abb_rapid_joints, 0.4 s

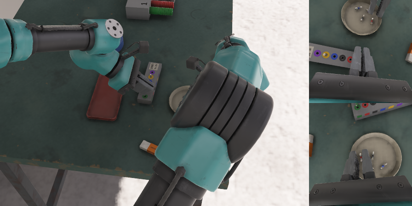R joints 17 46 77 28 62 65, 672 -350 41, 9 70 -71, 99 -13 0, 11. L joints -27 66 63 36 42 92, 695 -227 56, 1 -73 -68, -100 -1 0, 4. Camera 68 -380 804, 61 13 -78, 17 -99 -3
T_ROB_R: MoveAbsJ [16.5,46.3,76.6,28.5,62.4,65.3], vmax, fine, tool0;
T_ROB_R: g_MoveTo 10.9;
T_ROB_L: MoveAbsJ [-27.5,66.4,63.4,36.4,42.2,92.3], vmax, fine, tool0;
T_ROB_L: g_MoveTo 3.9;

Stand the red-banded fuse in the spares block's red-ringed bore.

T_ROB_R: MoveAbsJ [16.2,47.1,77.9,29.5,59.8,64.8], vmax, fine, tool0;
T_ROB_L: MoveAbsJ [-27.3,66.8,63.5,36.8,41.9,91.7], vmax, fine, tool0;
T_ROB_L: g_MoveTo 0.0;
